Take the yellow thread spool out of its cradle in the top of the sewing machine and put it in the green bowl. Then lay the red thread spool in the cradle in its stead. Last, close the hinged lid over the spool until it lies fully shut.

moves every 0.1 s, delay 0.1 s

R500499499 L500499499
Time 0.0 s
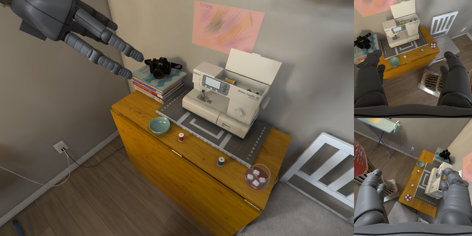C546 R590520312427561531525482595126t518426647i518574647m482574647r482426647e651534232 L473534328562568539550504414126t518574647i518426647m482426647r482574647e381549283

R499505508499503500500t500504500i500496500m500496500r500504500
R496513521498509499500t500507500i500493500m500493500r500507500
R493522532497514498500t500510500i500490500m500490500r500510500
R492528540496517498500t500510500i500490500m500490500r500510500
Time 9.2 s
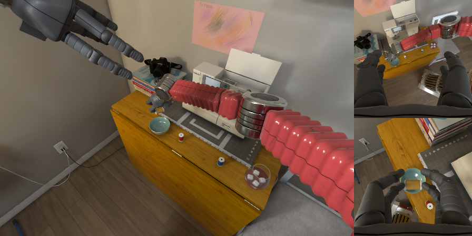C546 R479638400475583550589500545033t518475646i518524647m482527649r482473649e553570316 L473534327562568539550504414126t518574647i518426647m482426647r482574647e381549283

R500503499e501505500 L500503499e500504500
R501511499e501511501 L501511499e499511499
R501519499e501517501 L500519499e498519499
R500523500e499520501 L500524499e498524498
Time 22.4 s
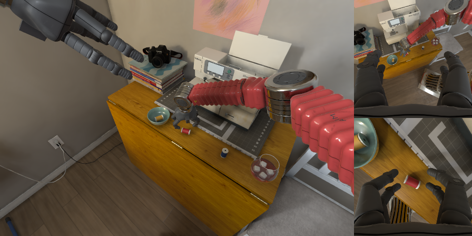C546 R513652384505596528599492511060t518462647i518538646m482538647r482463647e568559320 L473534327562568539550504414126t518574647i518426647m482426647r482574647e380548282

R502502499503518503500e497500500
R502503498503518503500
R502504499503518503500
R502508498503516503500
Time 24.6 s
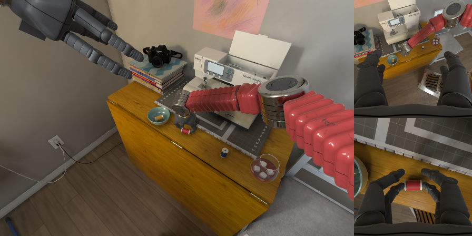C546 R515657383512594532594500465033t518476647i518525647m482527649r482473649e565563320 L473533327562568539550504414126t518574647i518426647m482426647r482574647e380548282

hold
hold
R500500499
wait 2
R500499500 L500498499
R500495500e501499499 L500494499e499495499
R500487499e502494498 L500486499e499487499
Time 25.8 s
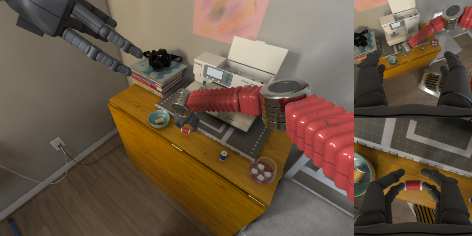C546 R515656384512594533594500466033t518476647i518525647m482528649r482473649e566564319 L473532327562568539550504414126t518574647i518426647m482426647r482574647e380547283

R500479499e500483498 L500480499e499480499
R500478499e500482498 L500478499e499479499
R500479499e500484498 L500479498e499480498
R500485499e499489497 L500485498e498485498
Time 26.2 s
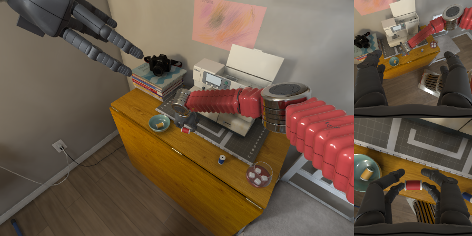C546 R515656384512594533594500466033t518476647i518525647m482528649r482473649e567567318 L473532327562568539550504414126t518574647i518426647m482426647r482574647e380548282

Re499497497 L500494499
hold
hold
hold
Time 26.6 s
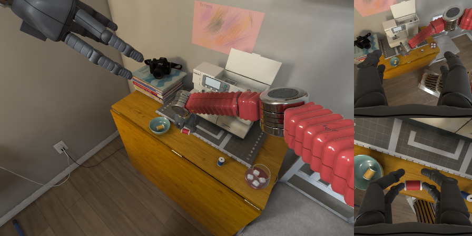C546 R515658384512594532594500466033t518476647i518525647m482528649r482473649e566568318 L473534328562568539550504414126t518574647i518426647m482426647r482574647e380548282

hold
R508484503501502500500
R515470507502503500500
R521459511503505500500
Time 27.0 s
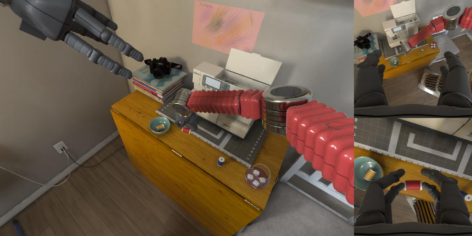C546 R517654385513593533593500464033t518476647i518525647m482528649r482473649e568567318 L473534328562568539550504414126t518574647i518426647m482426647r482574647e380548282

R523457512503506500500
R524454513504506500500
R525452513504506499500
R525452512504506499500
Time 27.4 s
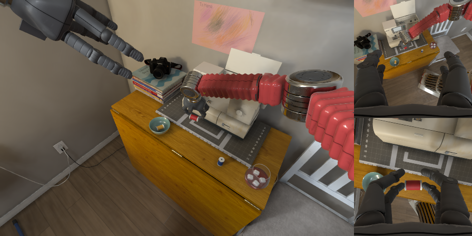C546 R527637390515592537590502457033t518476647i518525647m482528649r482473649e577558320 L473534328562568539550504414126t518574647i518426647m482426647r482574647e380548282

R524454512503506500500
R524453513503506500500
R525452514504506499500
R525453514504506499500
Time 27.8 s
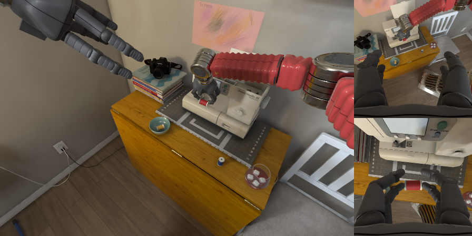C546 R537617396519590540586505449033t518476647i518525647m482528649r482473649e585548320 L473534328562568539550504414126t518574647i518426647m482426647r482574647e380548282

R527457515504506499500
R531461520504506498500
R535471524503505497500
R537481530502504496500
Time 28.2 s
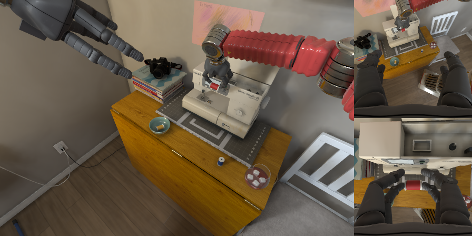C546 R549601404524587543582506443033t518476647i518525647m482528649r482473649e590540319 L473534328562568539550504414126t518574647i518426647m482426647r482574647e380548282

R538492532502503495500
R536497531502502494500
R530499526502502495500
R518499516501501497500
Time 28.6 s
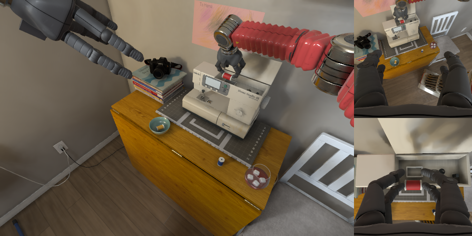C546 R564598417532584544580501439033t518476647i518525647m482528649r482473649e587539320 L473534328562568539550504414126t518574647i518426647m482426647r482574647e380547282

R507499506501500498500
hold
hold
hold
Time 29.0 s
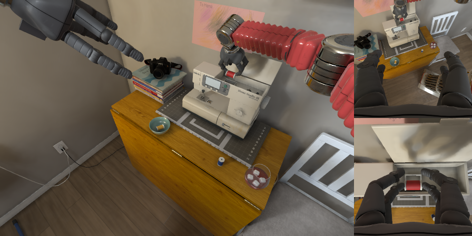C546 R567598420534583544579500439033t518476647i518525647m482528649r482473649e584540321 L473534328562568539550504414126t518574647i518426647m482426647r482574647e380547282

R501498499
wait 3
R501497498
hold
hold
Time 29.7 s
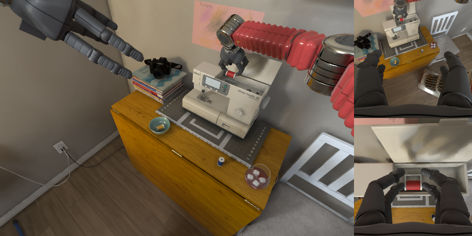C546 R568598420534583544579500439033t518476647i518525647m482528649r482473649e584540321 L473534328562568539550504414126t518574647i518426647m482426647r482574647e380547282

hold
R502507503
R504516506
R504521507
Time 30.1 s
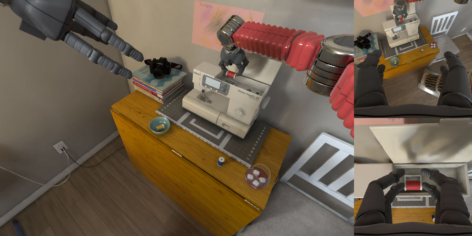C546 R568600421534583544579500439033t518476647i518525647m482528649r482473649e584540321 L473534328562568539550504414126t518574647i518426647m482426647r482574647e380547282

R503519506
R503516503
R502511500
R501507500
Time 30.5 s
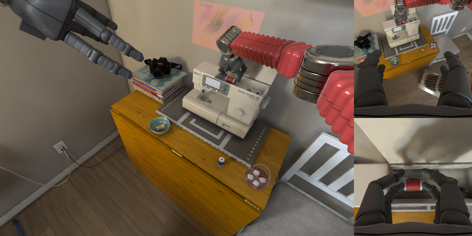C546 R570608423534583544579500439033t518476647i518525647m482528649r482473649e579545321 L473534328562568539550504414126t518574647i518426647m482426647r482574647e380547282

R501505500
R500502499
hold
hold
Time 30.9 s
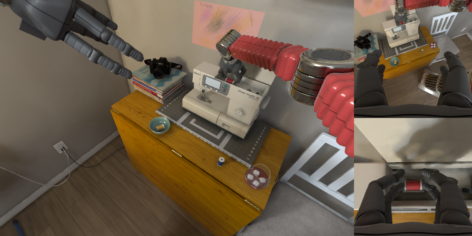C546 R570610423534583544579500439033t518476647i518525647m482528649r482473649e578547321 L473534328562568539550504414126t518574647i518426647m482426647r482574647e380547282

hold
Rm500509500r500491500
Rm500511500r500489500
Rm500511500r500489500
Rm500505499r500495499
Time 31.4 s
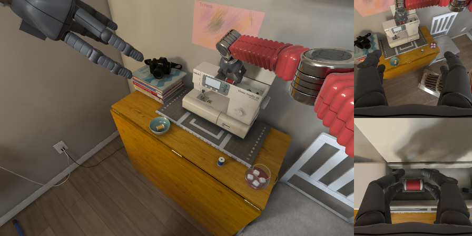C546 R570610423534583544579500439033t518476647i518525647m482533649r482468649e579547321 L473534328562568539550504414126t518574647i518426647m482426647r482574647e380547282

Rm500499499r500501499
Rm500497498r500503498
hold
Rm500498499
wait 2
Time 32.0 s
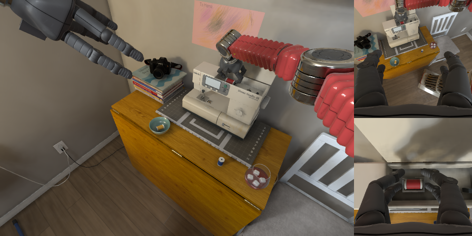C546 R570610423534583544579500439033t518476647i518525647m482535647r482466647e579547321 L473534328562568539550504414126t518574647i518426647m482426647r482574647e380547282

R498489496498496497500t500494500i500506500m500496500r500503500
R495479492497492494500t500490500i500510500m500500499r500500499
R494472490495488492500t500488500i500512500m500504500r500496500
R494473490494486490500t500488500i500512500m500509500r500492500
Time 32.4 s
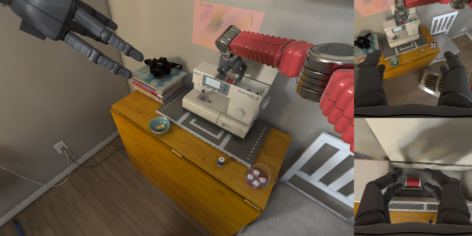C546 R568605421535582545584494445046t518469647i518531647m482533647r482467646e580544321 L473534328562568539550504414126t518574647i518426647m482426647r482574647e380547282

R497477494494486490500t500491500i500510500m500509500r500491500
R499482497494486490500
R502486499494486490500
R503487500494486490500m500501500
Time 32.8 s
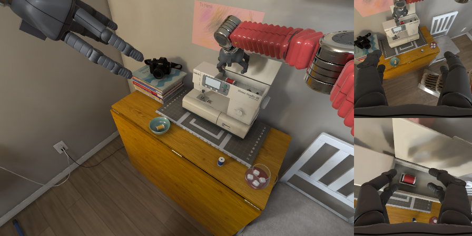C546 R567597420538581545591477465067t518458647i518542647m482542647r482458646e583539321 L473534328562568539550504414126t518574647i518426647m482426647r482574647e380547282

R503488500494485490500
R502488500495485489500
R503488500495485489500
R503489500494486490500
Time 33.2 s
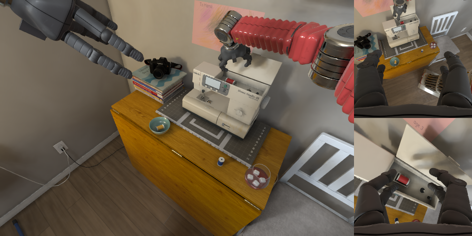C546 R569592420540578547591461487068t518458647i518542647m482543647r482458646e584536321 L473534328562568539550504414126t518574647i518426647m482426647r482574647e380547282

R504489500494486490500
R503488500494486490500
R503488500494485489500
R503488500494485489500
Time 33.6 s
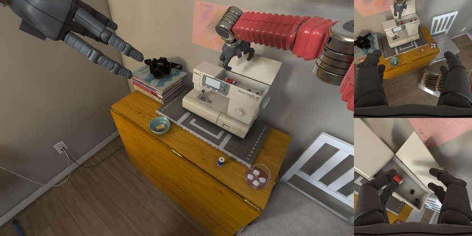C546 R570588421542577549585448509068t518458647i518542647m482543647r482457646e584533321 L473534328562568539550504414126t518574647i518426647m482426647r482574647e380547282

R503488500494486490500
R504488501494486490500
R505490502494485490500
R507492504495485490500
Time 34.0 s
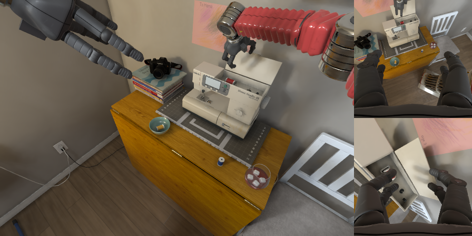C546 R571584422543575551572437531068t518458647i518542647m482543647r482457646e585530320 L473534328562568539550504414126t518574647i518426647m482426647r482574647e380547282

R511496511495486490500
R515501518495486490500
R518511522494487490500
R518518521495488491500
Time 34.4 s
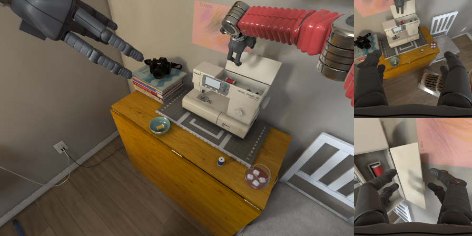C546 R576584428543572554554431549068t518458647i518542647m482543647r482457646e584531321 L473534328562568539550504414126t518574647i518426647m482426647r482574647e380547282

R510527512497492494500
R501527501
R498518496
hold
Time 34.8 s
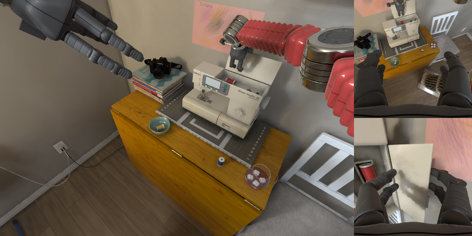C546 R580593432543572555544430557068t518458647i518542647m482543647r482457646e579538322 L473534328562568539550504414126t518574647i518426647m482426647r482574647e380547282

R500499498
R500499499500499500500
hold
hold
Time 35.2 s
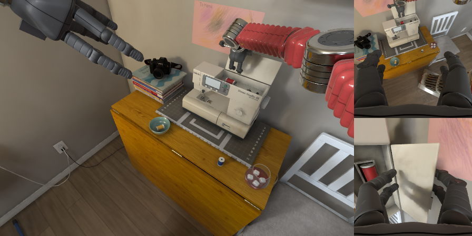C546 R579595432543571556543430557068t518458647i518542647m482543647r482457646e579539322 L473534328562568539550504414126t518574647i518426647m482426647r482574647e380547282

R495494490499500501500
R488491481497501503500
R483490475495500504500
R480493472493500505500
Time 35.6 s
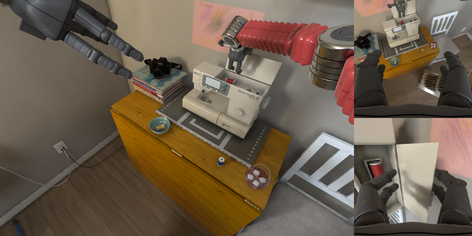C546 R576594427541574553546433558069t518458647i518543647m482543647r482457646e583536321 L473534328562568539550504414126t518574647i518426647m482426647r482574647e380547282

R479496471492500506500
R478502471492500506500
R479507472492500506500
R480512473491500507500
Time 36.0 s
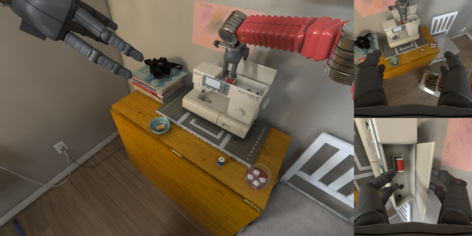C546 R567594415535582545550443565069t518458647i518543647m482543647r482457646e589532319 L473534328562568539550504414126t518574647i518426647m482426647r482574647e380548282

R482518475491500507500
R485522478491501507500
R488523484492501506500
R491522488493500506500
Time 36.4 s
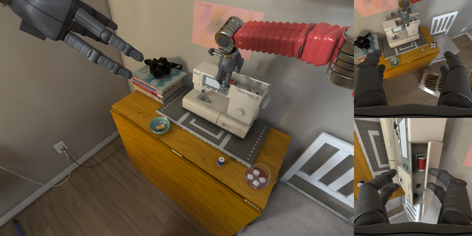C546 R560602406526590535555456571069t518458647i518543647m482543647r482457646e591534319 L473534328562568539550504414126t518574647i518426647m482426647r482574647e380548282

R495518492494500504500
R498513495496500503500
R498507497498500502500
R499502498
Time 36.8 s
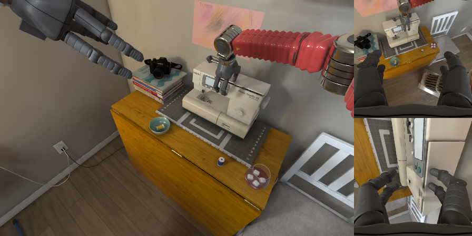C546 R558610403522594528557465574069t518458647i518543647m482543647r482457646e590538319 L473534328562568539550504414126t518574647i518426647m482426647r482574647e380547282

R500501499
hold
R500501499e498497501
R500501499e499497500
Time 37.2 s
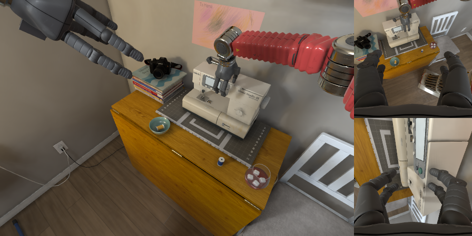C546 R558611403521594527558465574069t518458647i518543647m482543647r482457646e589539319 L473534328562568539550504414126t518574647i518426647m482426647r482574647e380547282

hold
hold
hold
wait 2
R497487495t500496500i500503500m500503500r500497500
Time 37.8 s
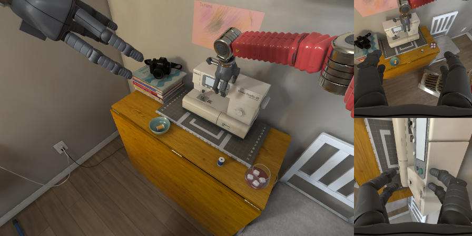C546 R558611403521594528558465574069t518458647i518543647m482543647r482457646e589538319 L473534328562568539550504414126t518574647i518426647m482426647r482574647e380548282

R493476489t500494500i500505500m500505500r500495500
R487471481501500499500
R481476473503500497500
R476480469505500496500i500501500m500501500
